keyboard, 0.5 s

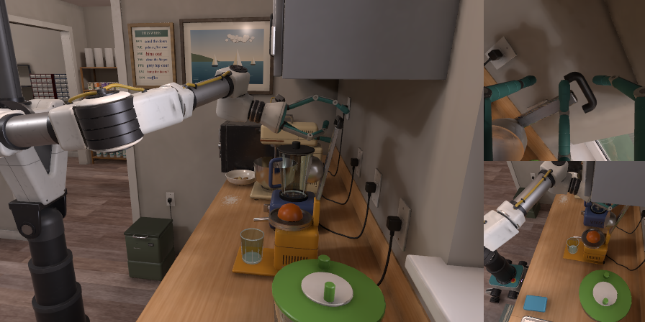R 250 159 822, 96 25 -16, -2 -48 -88, 91, tips 0 -61 199, 53 31 199, 29 -17 162. Camera 571, 0 27 96, 100 0 0

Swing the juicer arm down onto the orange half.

> a50 f17 w7 j1 middle 1 -1 -3
